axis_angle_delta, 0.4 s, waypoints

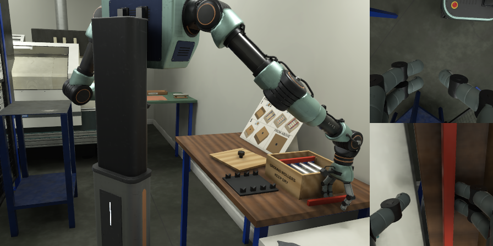R 296 -656 18, 0 0 -100, 67 74 0, 52, tips 0 -35 146, 12 34 147, -12 34 147. L 303 299 137, 0 0 -100, -100 0 0, 18, tips 0 18 145, 12 -17 147, -12 -17 147. Base. Camera -787 -681 525, 82 52 -24, 54 -84 3

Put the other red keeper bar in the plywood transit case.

right position: 0.0 0.0 0.0; gripper: 2.8; thumb: 0.0 1.2 -0.1; index: 0.0 -1.1 -0.1; middle: 0.0 -1.1 -0.1
left position: 0.0 0.0 0.0; gripper: 1.8; thumb: 0.0 0.0 0.0; index: 0.0 0.0 0.0; middle: 0.0 0.0 0.0
base: 0.0 0.0 0.0
